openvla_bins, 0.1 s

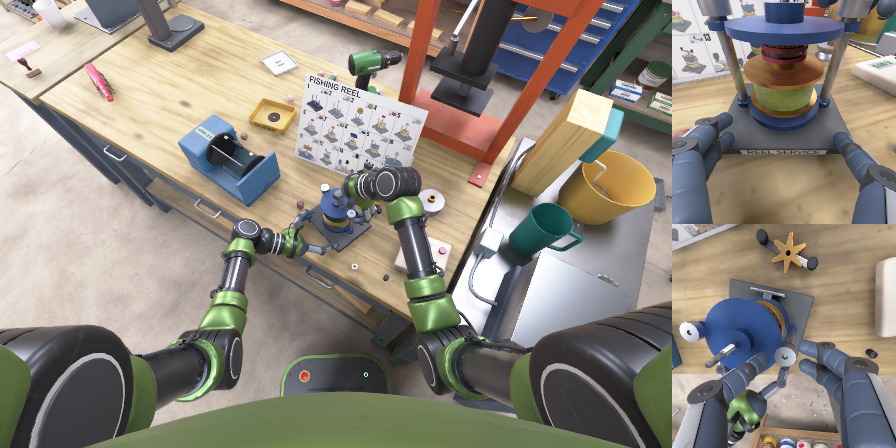R 42 -32 873, -11 39 91, 84 53 -12, 31, tips 0 -25 145, 12 24 146, -12 23 147. L -44 17 970, 68 -31 66, 62 73 -30, 109, tips 0 64 145, 12 -63 147, -12 -62 146. Base. Camera 1802, 0 -46 -89

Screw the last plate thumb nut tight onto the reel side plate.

128 128 128 128 115 101 63 128 128 128 128 128 128 128 128 128 128 128 128 128 128 128 221 128 128 128 128 128 128 128 128 128 128 128 128
